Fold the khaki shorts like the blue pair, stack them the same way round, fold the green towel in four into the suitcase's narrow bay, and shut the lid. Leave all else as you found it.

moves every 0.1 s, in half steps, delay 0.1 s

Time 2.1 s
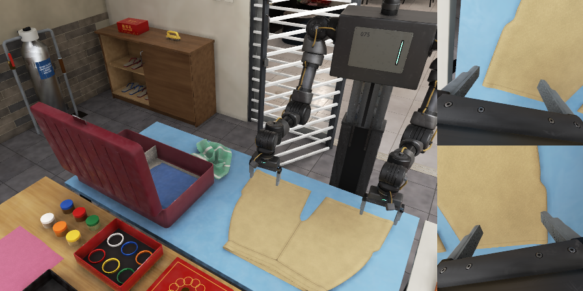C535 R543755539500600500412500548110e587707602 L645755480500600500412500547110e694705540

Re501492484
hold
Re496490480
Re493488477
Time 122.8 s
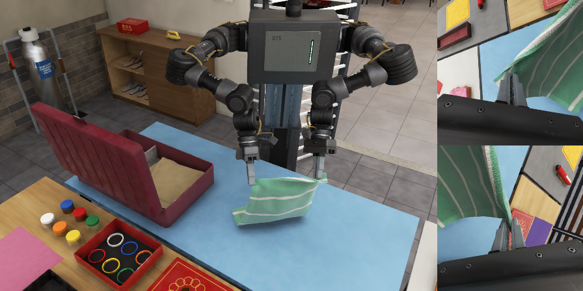C535 R522695468506583445509444417006e466615530 L579695474490577437450551570003e635607505

R504436445492500500500 L510436447491498498500
R503430449491500498500 L510430447489500499500
R503424451489500499500 L510428454491500498500e517454510
R500422456489500499500 L509422456491500498500e516450512
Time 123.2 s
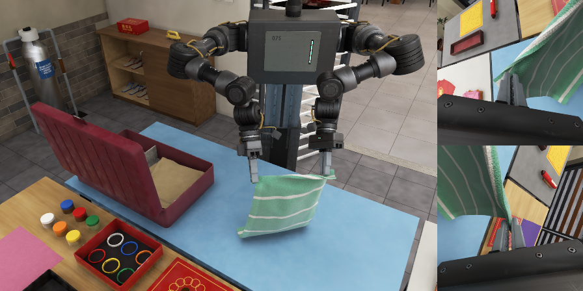C535 R523682457507580440509440421006e468608530 L581682464491574433450555567003e639600507

R502420460490500501500 L508418461491500498500e512450513
R499420467492502500500 L505420465491498498500
R500420471492502500500e510454506 L507420471491498498500
R499418475491502498500e507454509 L506420476491500498500
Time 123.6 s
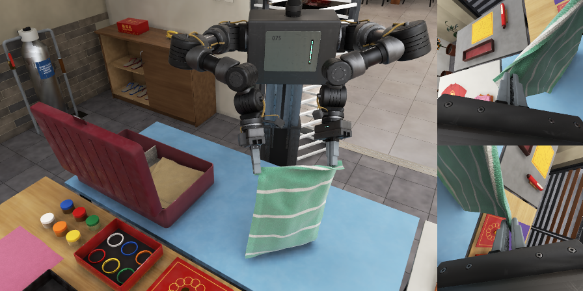C535 R524665450507576435508435425006e470600530 L581666456492570429450559564003e642590509

R500418477490500501500 L506418478489500499500
R499424482492500500500 L505424482491498498500
R499432488494500500500 L505432488493498498500
R498448492494502500500 L502446491495498497500
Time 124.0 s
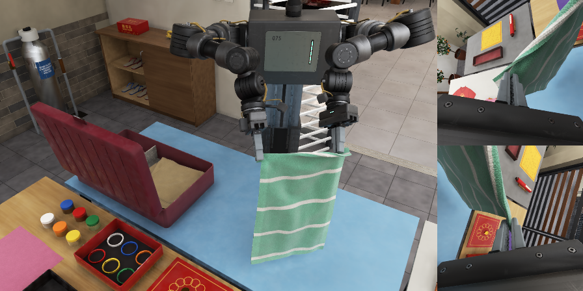C535 R524650446508572431508431428006e471592532 L582650452492566425451563560003e644582513

R496464495 L501464496495500497500
R497480497 L501482498
hold
L502500501500498500500
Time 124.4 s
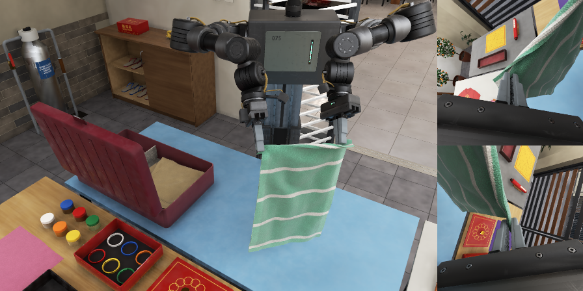C535 R524645445508571430508430429006e472590533 L582645451492564424451564559003e644580514

L502502501
hold
hold
hold
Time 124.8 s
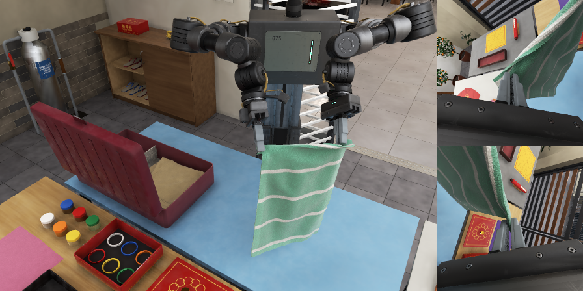C535 R524645445508571430508430429006e472590533 L582645451492564424451564559003e644580514

hold
hold
hold
hold
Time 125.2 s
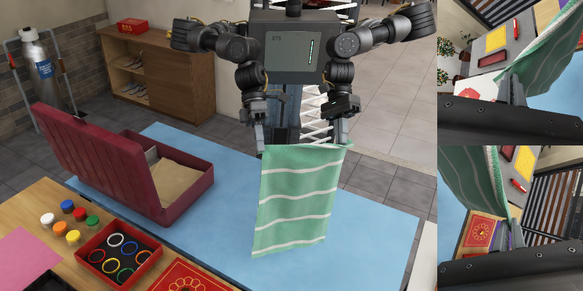C535 R524645445508571430508430429006e472590533 L582645451492564424451564559003e644580514

hold
hold
hold
hold
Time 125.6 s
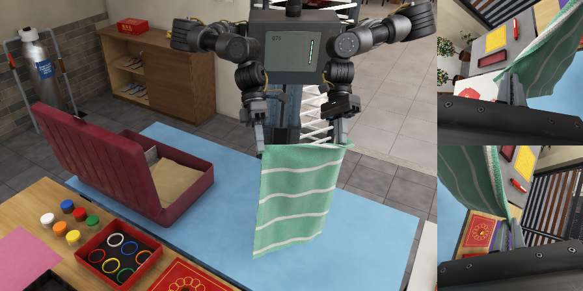C535 R524645445508571430508430429006e472590533 L582645451492564424451564559003e644580514

hold
hold
hold
hold
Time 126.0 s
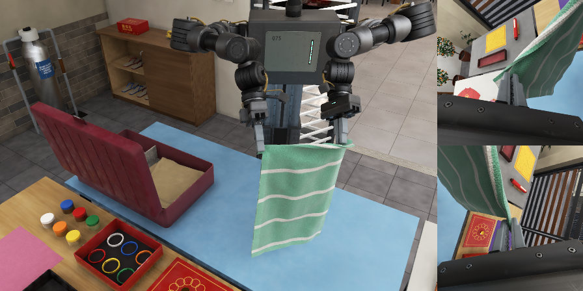C535 R524645445508571430508430429006e472590533 L582645451492564424451564559003e644580514

hold
hold
hold
hold
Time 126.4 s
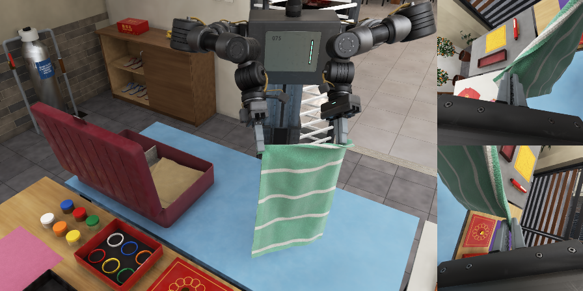C535 R524645445508571430508430429006e472590533 L582645451492564424451564559003e644580514

hold
hold
hold
hold
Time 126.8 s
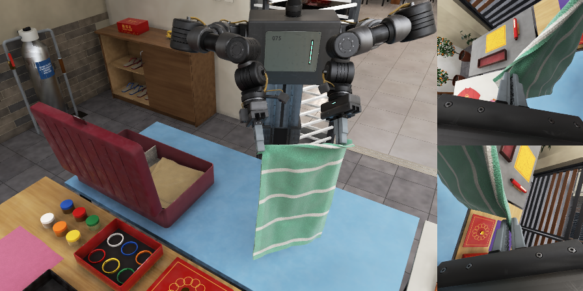C535 R524645445508571430508430429006e472590533 L582645451492564424451564559003e644580514

hold
hold
hold
hold
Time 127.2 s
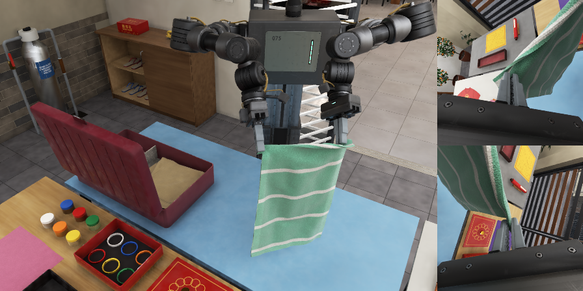C535 R524645445508571430508430429006e472590533 L582645451492564424451564559003e644580514

hold
E505490
E517468
E530446
E535438
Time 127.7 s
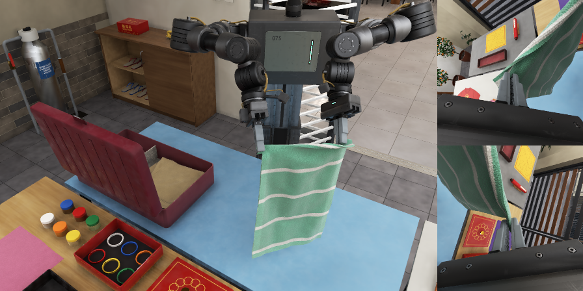C535 R524645445508571430508430429006e472590533 L582645451492564424451564559003e644580514

E527451
hold
hold
hold
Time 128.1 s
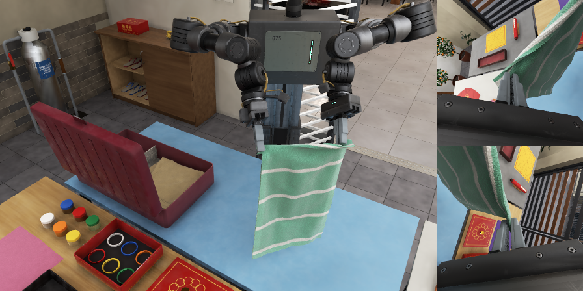C535 R524645445508571430508430429006e472590533 L582645451492564424451564559003e644580514

hold
hold
hold
R496522502 L500518502e496502498
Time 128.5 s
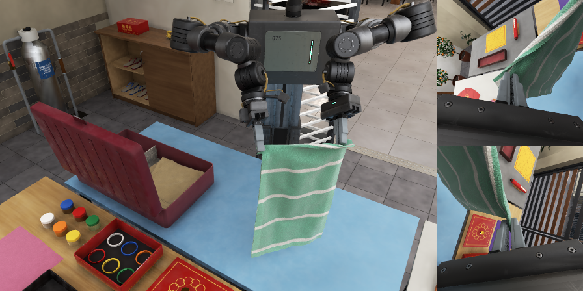C535 R524645445508571430508430429006e472590533 L582645451492564424451564559003e644580514

R496542502 L500536500502500498500
R496564502502500502500 L500556500
R496572500504500502500e499534490 L500564498504500500500
R498576500e501534490 L498568500504498500500
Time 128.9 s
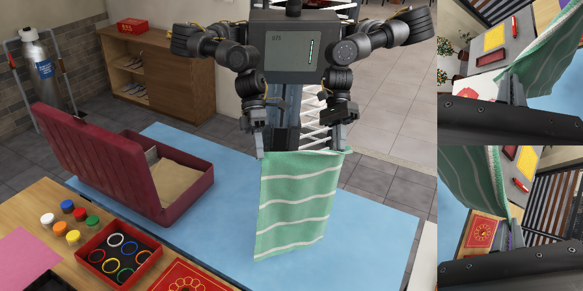C535 R524657445508572431508431428006e471596531 L582656451492566425451563561003e643585512

R498568502504502500500 L500562502504498500500
R498558504504502500500 L499554506504500500500
R499548508504500502500 L497544510504500500500
R499538522504500502500 L497536523504500500500
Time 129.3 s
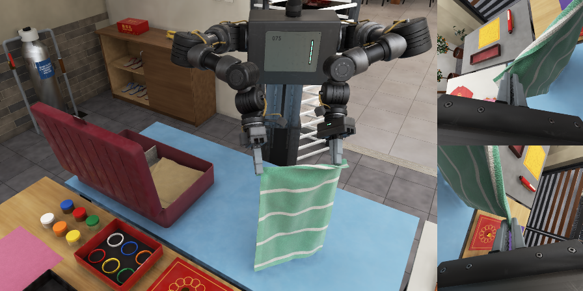C535 R524668446507574433508433426006e472602529 L581666452493568427451561562003e641591509

R497534541506500501500 L495532541506500499500e490506497
R493528557506500501500 L493528557506500501500e486500500
R492524567508500501500 L492524565508500501500e482498500
R490522568508500501500 L492524567508500501500e482498500
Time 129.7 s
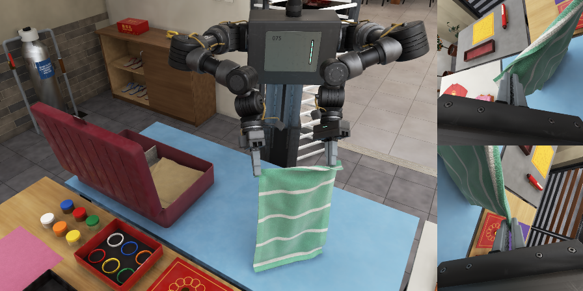C535 R523673456507577436508436424006e468603531 L580671462492571430451558565003e639592509

R492522563510500501500 L494522563510500501500e474486505
R495526561510500501500 L495526561510500501500e469478508
R495528557510500501500 L495528557510498501500e470486506
R495532555510500501500 L495532557510498501500e476504499
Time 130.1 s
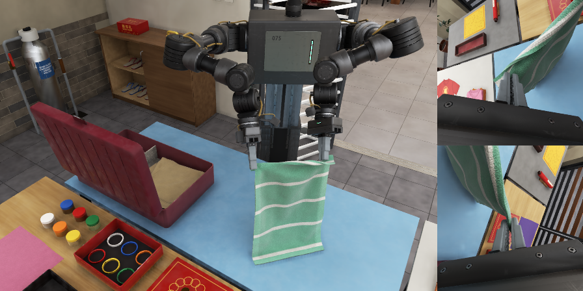C535 R522678468507581441509441420006e464604533 L579676474491575435450554568003e634589510

R492534553510500503500 L495534555510500499500e477512497
R494536553510500503500 L494536553510500499500e475512497
R494540551510500501500 L494542551510500501500e475516497
R494544551510500501500 L494544549510500501500e468504502
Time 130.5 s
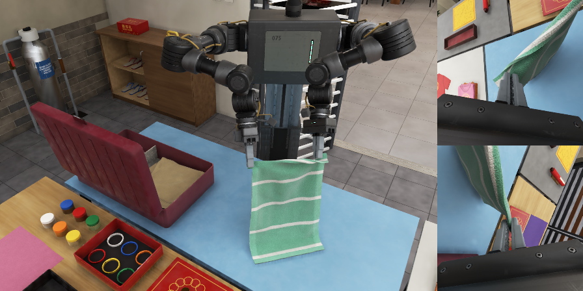C535 R520687480506585448509447416006e462606533 L578685486491580440450548572003e628592509

R494544551510500501500 L494544551510500501500e466502502
R494544551510500501500 L494542551510500501500e466508502
R494544549510500501500 L496542551510500501500
R494544549510500503500 L496544549510500501500
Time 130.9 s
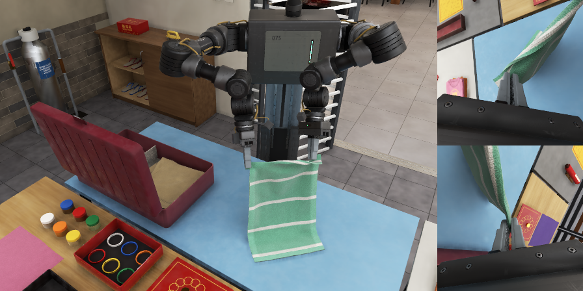C535 R519695489505588453510452413006e460611534 L576693495491583445450544574003e621594509

R496542549510500503500 L496544549510500501500
R496542549510500501500 L496544549510500501500
R496544549510500501500 L496544549510500501500
R494546549510500501500 L496544549510500501500
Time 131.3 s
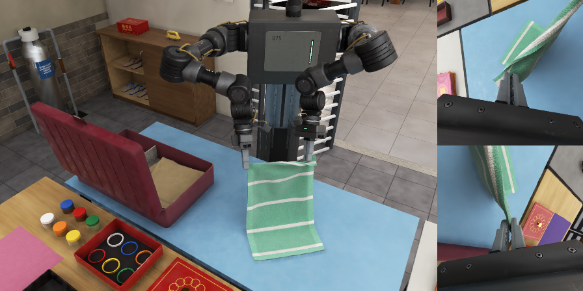C535 R518705500504591460510459409006e460616534 L575703506490587452449537578003e616602509

R494544547510500501500e500520498 L496544549510500501500
R494544547510502501500 L496546547510500503500
R495546545510500503500 L496546547510500503500
R498548547510500503500 L498546547512500501500
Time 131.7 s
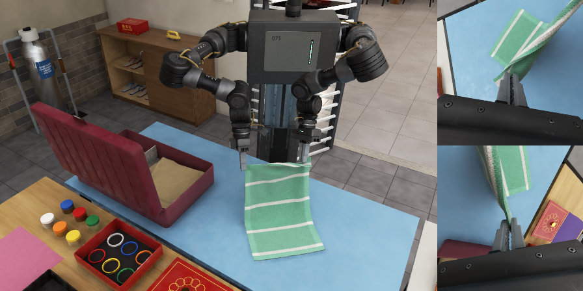C535 R517713509504594465510465407006e460621533 L575711515489590457449532580003e612610508

R496548547510500501500 L496546547512500501500
R494548549510500501500 L494550549510500501500
R492550551510500501500 L494552553508500501500
R496548547508500501500 L496548547508500501500
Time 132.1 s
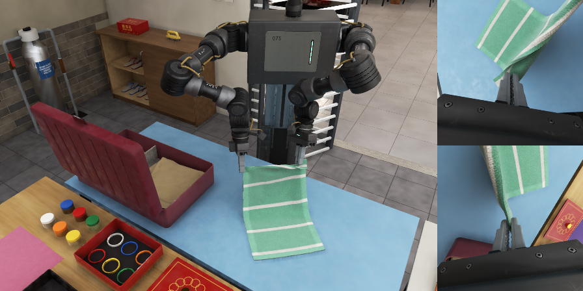C535 R516723519503596472510472405006e460629534 L574721525489592463448526582003e608620509

R496544533508500501500 L498542532508500501500
R500536500506500501500 L502536500508500501500
R504528469504500502500 L506528469
R507522445504500500500 L509524444504500500500e574524481
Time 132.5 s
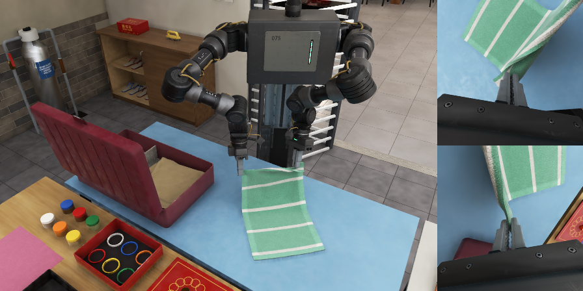C535 R516731520502597476511476404006e460635535 L573729526488594468448522583003e612628508

R508522435 L510522436e585536484
R506524437502500500500 L510524436502500502500
R505526443 L509526441502500502500
R506528447e527514489 L507528445
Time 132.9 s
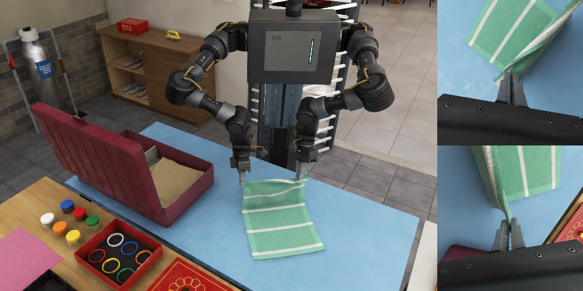C535 R518736507503598478511478403006e463638533 L575734514488594470448520583003e626634506

R504530447500500500500e531510486 L506528447
R504528451502500502500e529514488 L506530451
R503526459e523518493 L507526457502500500500
R502522469e521514493 L506520467
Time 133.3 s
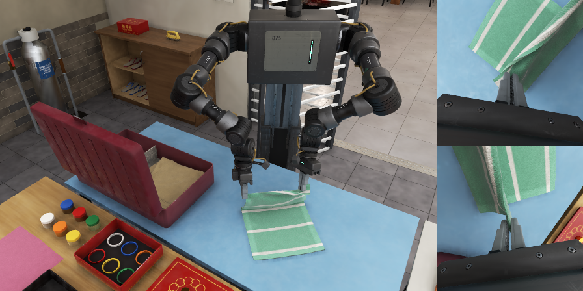C535 R519742498502598479511479403006e469641531 L576740504488595470448520583003e631638506

R502516480 L503514477
R501506490 L503508490
hold
L500498500
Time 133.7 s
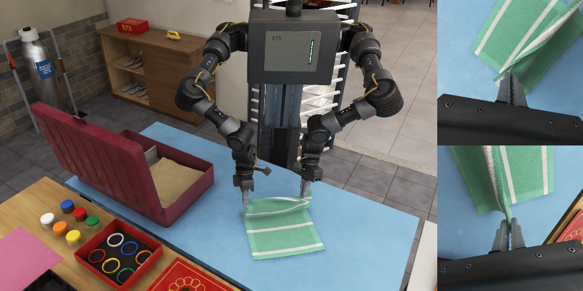C535 R519744495502598479511479403006e471642530 L576742501488595470448519583003e633639506

hold
hold
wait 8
Re489524511
R500500500e483546522
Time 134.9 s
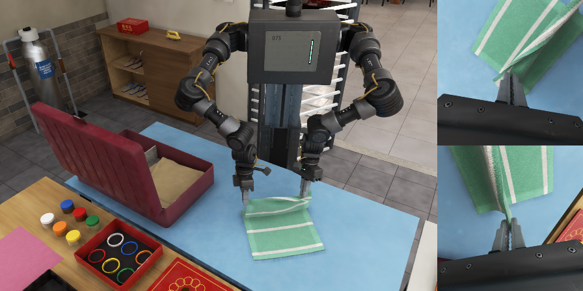C535 R519744495502598479511479403006e470643531 L576742501488595470448520583003e632639506

Re483554526
Re487552526
Re491552525
Re493552525
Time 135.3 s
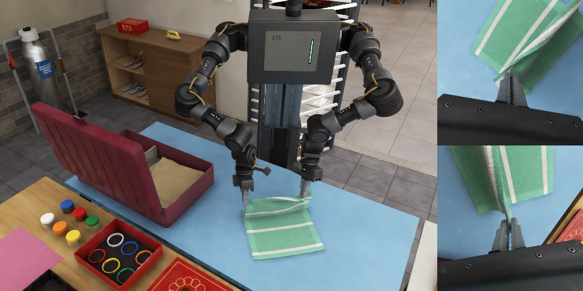C535 R519744495502598479511479403006e467654536 L576742501488595470448520583003e632639506

R500500500500500500500e497552527
Re501552526
R500502496e507544521 L500502498
R501506490e511526509 L501508492
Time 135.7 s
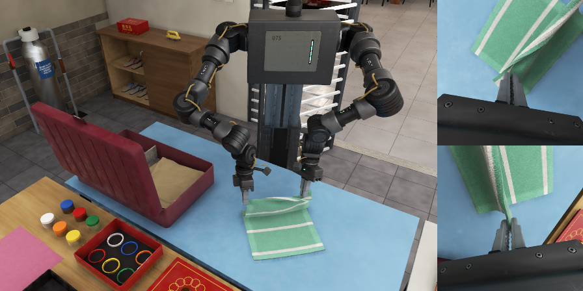C535 R519745495502598479511479403006e467664541 L576742501488595470448520583003e632639506

R504512481 L504514481502500500500
R505520473502500500500 L505522473
R506524467 L504526467502500502500
R506524465502500502500 L504528467
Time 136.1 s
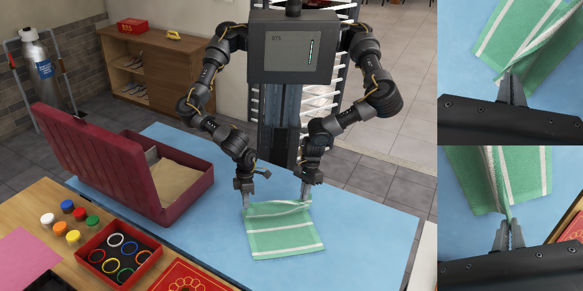C535 R520748490503598480511480403006e472666540 L577746496488595471448519583003e633641507

R506526467 L504530467502500502500
R506526467502500500500 L504530469502502500500
R506528467 L504530469502502500500
R506528467502502500500 L503530471502500500500
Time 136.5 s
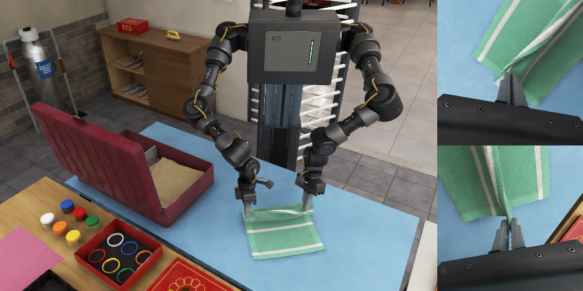C535 R521754483502598482511482402006e479666537 L577752489487595473449517584003e634645508

R505530471 L503530471504500502500
R505528471502500502500 L503530471504500502500
R505530471504500502500 L503532473
R505530471504500500500 L503532475504500500500e495532513
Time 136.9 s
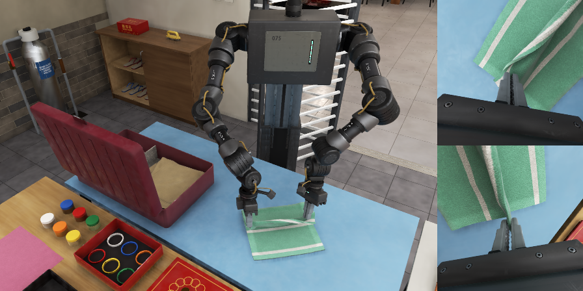C535 R522760477502599484510484402006e489667534 L578759483487596475449515584003e632650509

R503530475504500500500 L503532477506500501500
R502526480 L504526483
R504510465498500500500e579496490 L503520488
R500508468498500502500e594492493 L501518488502500500500
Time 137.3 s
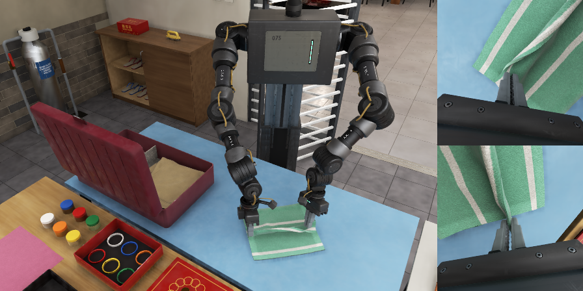C535 R522765471502599485511485402006e504666532 L578764479486596478449513585003e631655512

R507522493502498502500e569502502 L501518490504500500500
R503530512506500501500e510524515 L501516490
R494520501504502502500e482528516 L501512492502500500500
R489510489502502502500e495514507 L499512494
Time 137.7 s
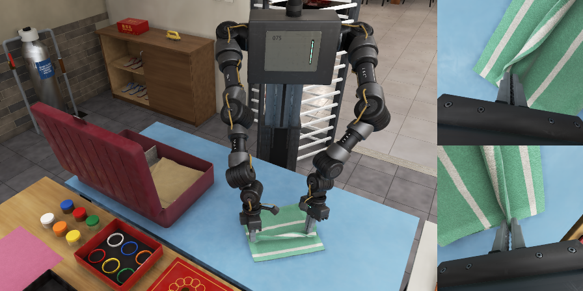C535 R524768470502599488511487401006e511669534 L579768477487597479449511585003e628658513

R499512490e509510505 L499512494502500500500
R505514491502498500500e508520513 L501512494502500502500
R502512496502500500500e504524516 L503508494502500502500
Re501514510 L502504496
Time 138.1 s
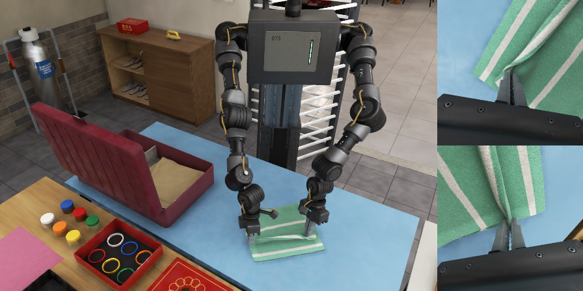C535 R523771468502599490511490401006e512672536 L579770476486597481449510585003e626660514

R496500498500500502500
L498500500
R500500500
hold
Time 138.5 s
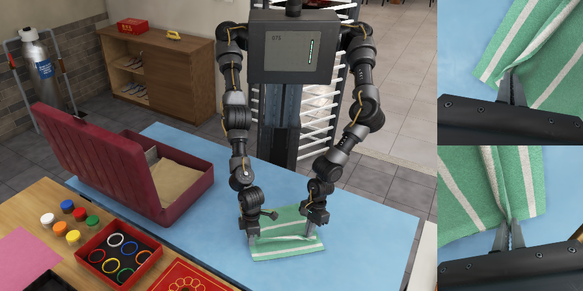C535 R522771468501600490510490401006e512672536 L579771476486597481449509585003e626660514

hold
hold
hold
R502500498
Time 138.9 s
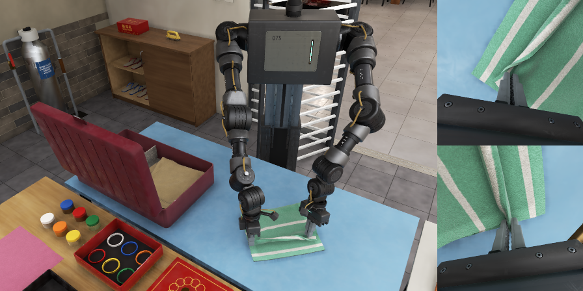C535 R523771468501599490510490401006e513672536 L579771476486597481449509585003e626660514

hold
hold
R500498500
hold
